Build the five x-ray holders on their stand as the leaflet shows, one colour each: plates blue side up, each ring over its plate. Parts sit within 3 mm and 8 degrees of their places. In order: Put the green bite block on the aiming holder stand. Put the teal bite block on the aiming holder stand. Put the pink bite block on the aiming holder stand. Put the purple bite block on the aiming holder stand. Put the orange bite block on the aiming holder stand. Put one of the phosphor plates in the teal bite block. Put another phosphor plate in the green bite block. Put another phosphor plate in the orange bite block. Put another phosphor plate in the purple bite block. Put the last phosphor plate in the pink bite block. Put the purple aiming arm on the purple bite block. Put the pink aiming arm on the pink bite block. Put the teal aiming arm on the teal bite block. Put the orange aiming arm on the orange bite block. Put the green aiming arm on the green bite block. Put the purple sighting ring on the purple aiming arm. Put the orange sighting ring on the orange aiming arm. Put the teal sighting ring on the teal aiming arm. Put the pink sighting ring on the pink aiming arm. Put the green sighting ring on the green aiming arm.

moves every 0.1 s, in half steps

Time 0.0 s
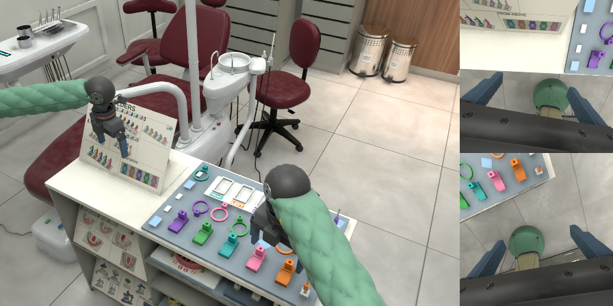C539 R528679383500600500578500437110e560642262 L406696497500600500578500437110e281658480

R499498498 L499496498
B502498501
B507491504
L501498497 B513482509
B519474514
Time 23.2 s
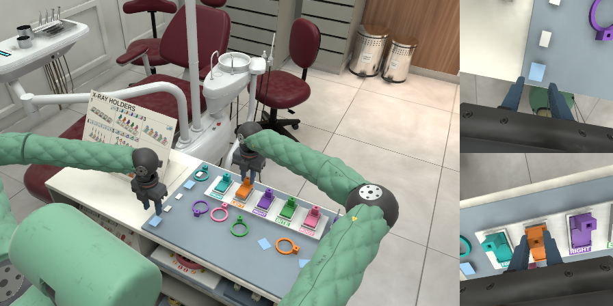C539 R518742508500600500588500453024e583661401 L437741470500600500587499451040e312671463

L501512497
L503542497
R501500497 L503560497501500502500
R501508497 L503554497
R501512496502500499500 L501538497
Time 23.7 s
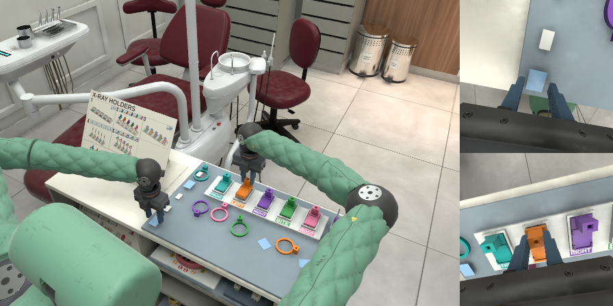C539 R519744508500600500588500453024e583662401 L438753470499600500587500451040e314675465

R501514496 L501522497
R501510496 L501508496
R499508496
R501508497500500500512 L499498498502500499484
hold
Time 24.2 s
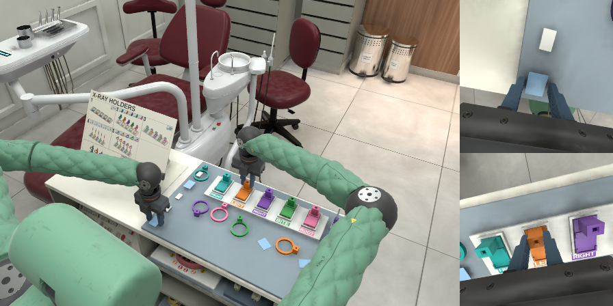C539 R518747508500600501588500453024e584664401 L437755470500600501587500451040e314676465

L499496498500500500500
hold
L501496497
hold
R499486498 L506486500500500500493e513490508
R499462498e489490506 L515466508500500500504
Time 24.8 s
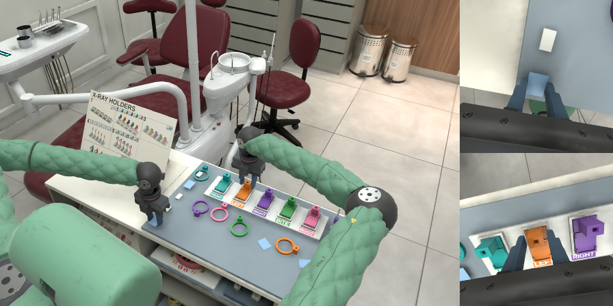C539 R518747508501600501588500453036e584664401 L438754470500600500587500451030e314675465

R510448480500506500500e504476492 L537450524497498499500
R532454443500522500500 L566450542495498497500
R551472408500538500506 L593456561493500498500
R563484389501546502500 L606464569493500498500
R567492380500552500500 L610468576492498496500e608488556
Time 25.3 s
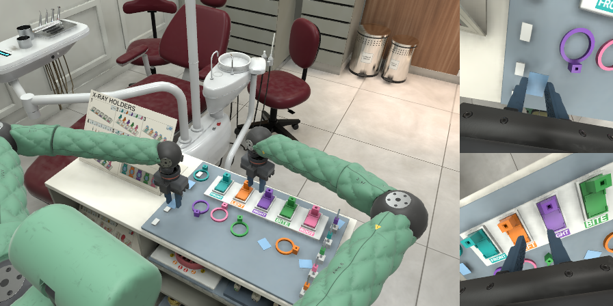C539 R527738492501600501575500434042e596655388 L456743482501600495587497452030e331670475

R566498378498552501500e573486414 L608472575492498496500e610488549
R560500380498550501500e566490412 L605474573494498496500e612494548
R562502377498552501500e566496405 L608480575494498496500e616502543
R564504379498552501500e563502402 L605488573494498496500e615510537
R568508378498552501500e563508394 L600502569494498496500e612518534
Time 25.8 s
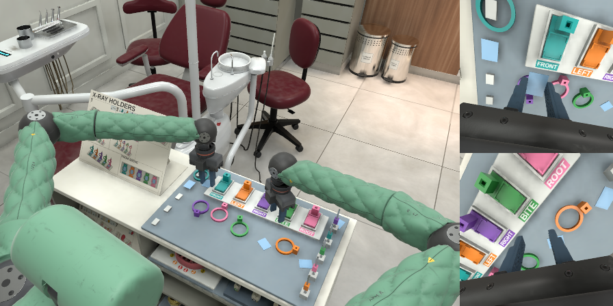C539 R543739460501600501537500407042e615651361 L485738502504599488588490454030e359668485

R567510380499550503500e556508394 L575522550495498497500e591524521
R560512386499548503500 L534546523e555532514
R551510398500544500500 L506548506e525530507
R540512420499534498500 L494528500
R527512445497522499500
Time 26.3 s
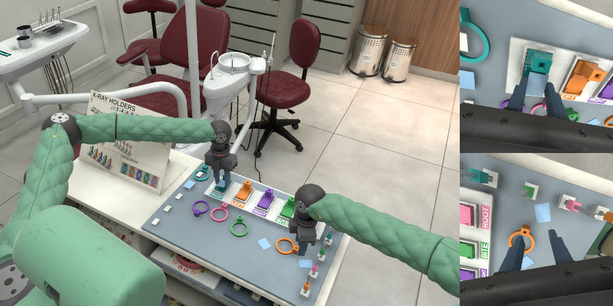C539 R557742432500600501497501400042e627653332 L495747508505599485588488455030e370672488

R513504475498510501500
R502502493
hold
hold
hold
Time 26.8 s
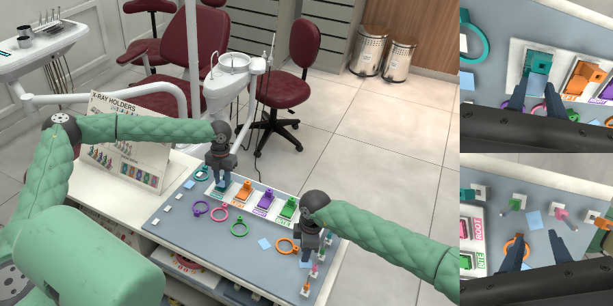C539 R559743429500600500493500400042e628654329 L495747509505599485588488455030e370672488

hold
R497496499 L495496497
hold
hold
R497498499
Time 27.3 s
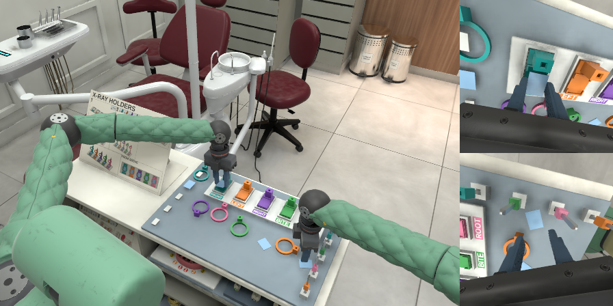C539 R559743430500600500493500400042e628654329 L495747508505599485588488455030e369672488

hold
hold
L499502498
L500508500499502498500
L498510501
L498508501
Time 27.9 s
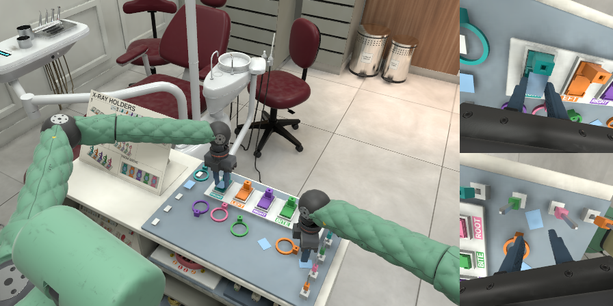C539 R559743430500600500493500400042e628654329 L495749509506599485588488454030e369674488

L500504500
L501500502
L501498502510498497500
L500498500518498492500
L496498499516500491500
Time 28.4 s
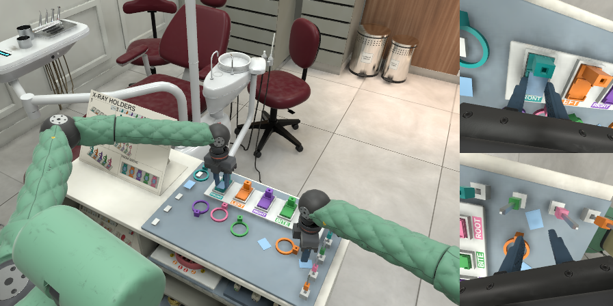C539 R559743430500600500493500400042e628654329 L495750509509599491588488454030e368674488

L494498500507500496500
L494500502507500508500
L498502501511500522514
L502500499510500520500
L499498498
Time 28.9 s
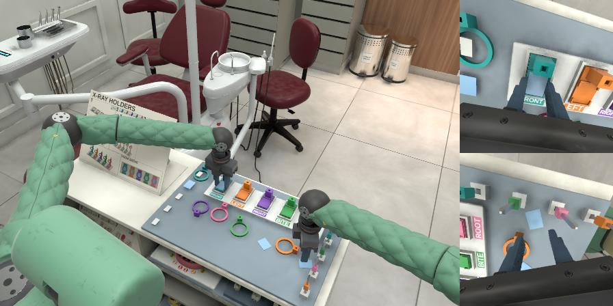C539 R559743430500600500493500400042e628654329 L495751510501600500588499453040e371671488

R497496499
hold
L499482498e513494502
L497464499e511484501
L463456503
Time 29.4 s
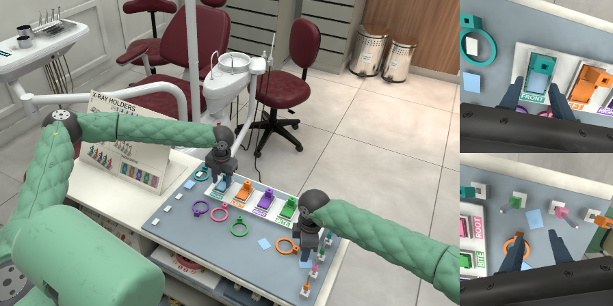C539 R559743430500600500493500400042e628653329 L494747510500600500588500453044e371669488

L420464511500502500497
L388474517
L380482517500504500500e407500473
L395488514
L420492511
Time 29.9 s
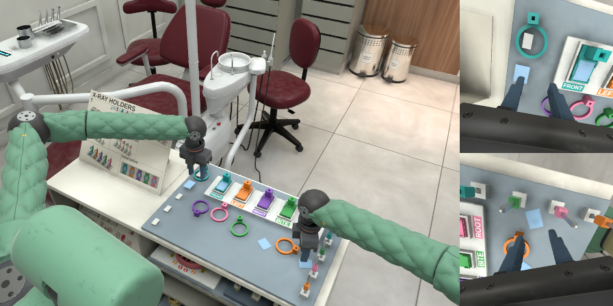C539 R558743430500600500493500400042e628654329 L469741514501600501587500451041e347667482

L454498506
L480498502
hold
hold
hold
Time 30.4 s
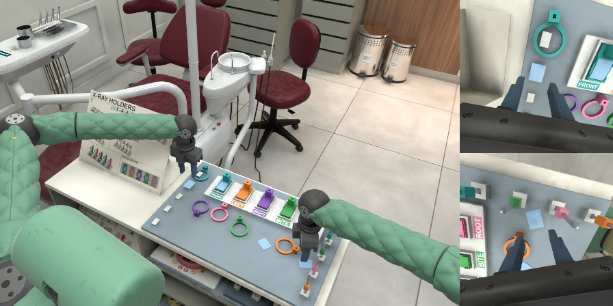C539 R559743430500600500493500400042e628654329 L463741516500600500587500451041e342668480

hold
L501496497
L503496497
hold
L501498497
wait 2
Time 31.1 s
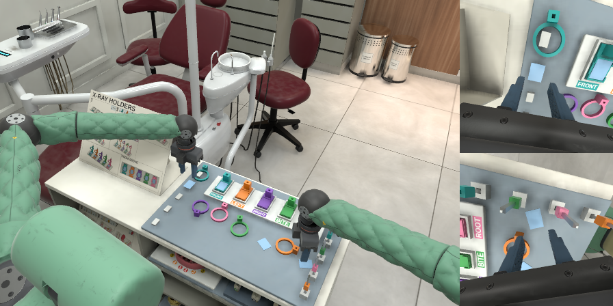C539 R559743430500600500493500400042e628654329 L463741515500600500587500451041e342668480

R501528497 L499528498500502500500
R503558497 L499558498e520524510
R503566497 L501566497e520526510
R500546500 L501546497e515520508
R499528496 L499526498
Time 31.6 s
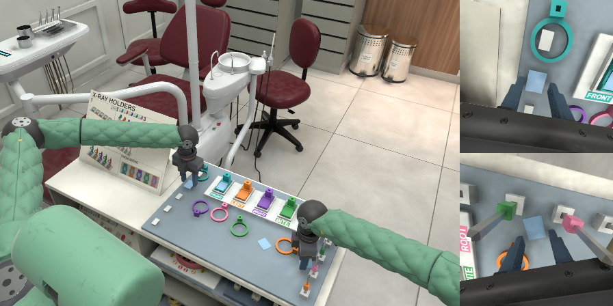C539 R559755430500600500493500400042e628659332 L463754515500600500587500450041e344672481

R499512496 L497510499
L499502496
R499500498500500500483 L499500496500500500484
hold
hold
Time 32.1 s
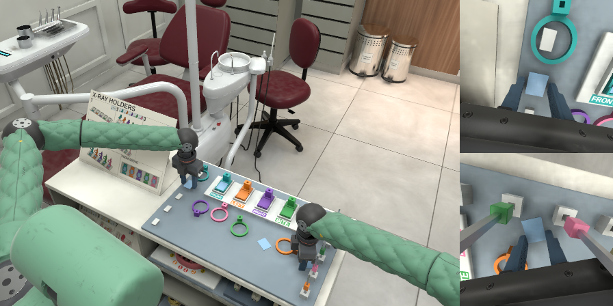C539 R559757430500600500493500400030e628660332 L463755515500600500587500450031e344673481

hold
R499494498 L501492497
R499464498500500500493 L511474494500500500493
R499432504502496499504e496472499 L529452491497498499504
R492424534503474501500 L560442479495498497500
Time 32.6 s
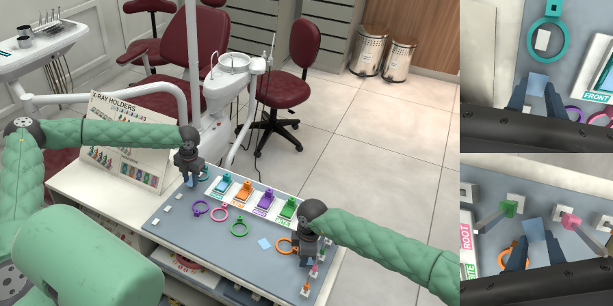C539 R559751430500600500494500400030e628657331 L466751515500600499587499451030e345671481

R485432572506448504500 L591446469493498498500e587484529
R480452603505428509500 L615458465491500497500e607488533
R479464620506416511500 L624464462490498495500e610494530
R476474623506412511500 L626470460490498495500e615498526
R473480620506412513500 L625474458490498495500e619506523
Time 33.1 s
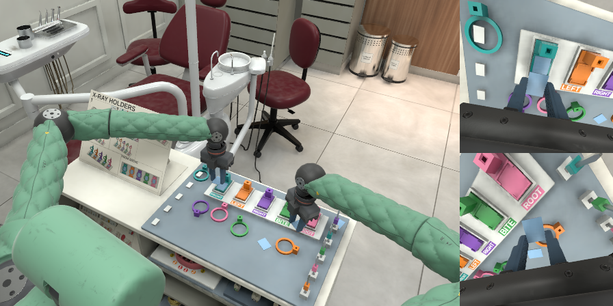C539 R555739457491600501555506417030e622655349 L494741505503600491588493453030e369667487

R474496609504418511500 L616488461490498495500e613516519
R479516591501430510500 L598508465492498496500e599522513
R486540555500458506500 L558536479e568532508
R495550518 L520548491499500498500e533534504
R499534498502498499500 L499536498
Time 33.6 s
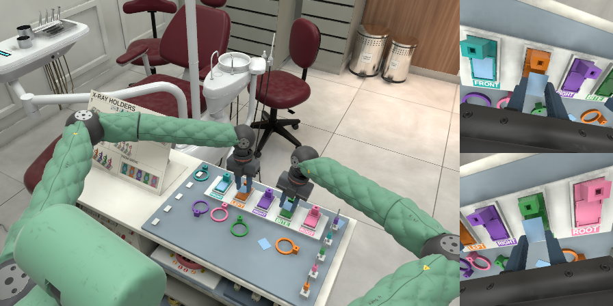C539 R551745476484599496587512452030e614664366 L515746499505599485588488454030e387671490

R498510494
R499498496 L497496497
hold
hold
hold
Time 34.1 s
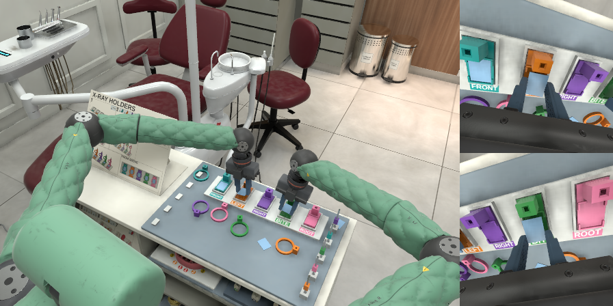C539 R551747476484599496587512452030e614664366 L514748498506599485588488454030e387672490

R499498498 L500498500
R501498497 L498498501
hold
hold
hold
L499502498498500501500
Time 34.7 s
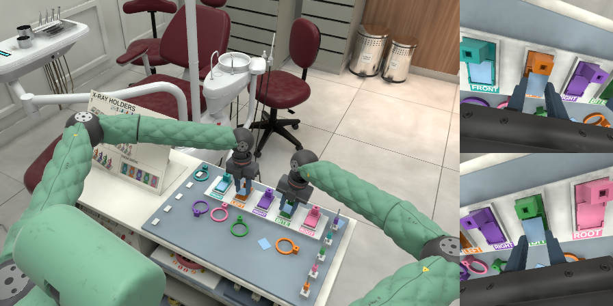C539 R551747476484599496587512452030e614665366 L514748499506599485588488454030e387672490

R499498498 L499506496
R497504499 L499508496
R497508499498498501500 L499506498
R497508499 L501502502
R499506498500500500500 L501498504
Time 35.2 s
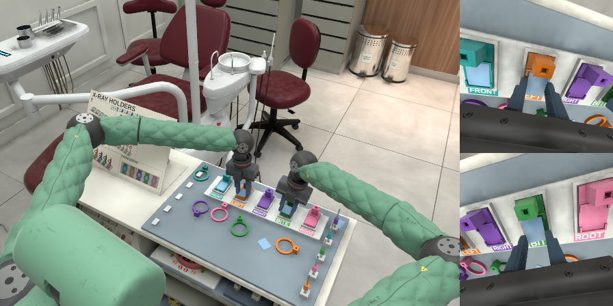C539 R551749476484599495587512453030e614666367 L514750499505599484588488454030e387673490

R504502501 L501498502509500495500
R507498502 L500500500520498490500
R504498501498500494500 L496498501516498491500
R502500499494500487500 L494498502506500498500
R503500501493500483500 L496500501506500513500
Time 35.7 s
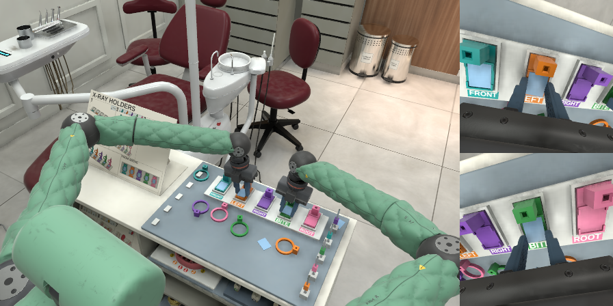C539 R552749476488599493588508453030e613665369 L514750500510599493588488454030e384673490

R501500502493500485514 L498504501511500522514
R502500499497500490500 L502500499510500518500
hold
hold
R497492499 L497494497
